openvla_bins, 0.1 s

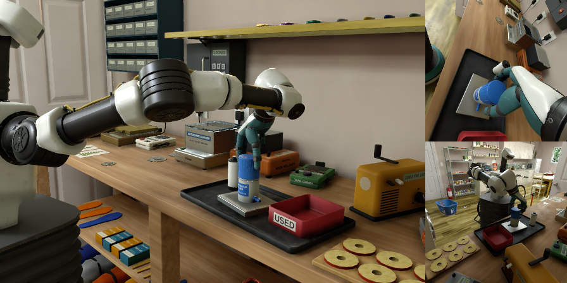R 99 55 1027, 2 99 11, -34 -10 93, 73, tips 15 3 125, 23 90 126, 7 91 126, -10 40 66, -21 39 59. Base. Camera 1307, 1 -98 -22

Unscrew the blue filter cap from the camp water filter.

128 128 128 129 159 133 194 128 128 128 128 128 128 128 128 128 128 128 128 128 128 128 128 128 128
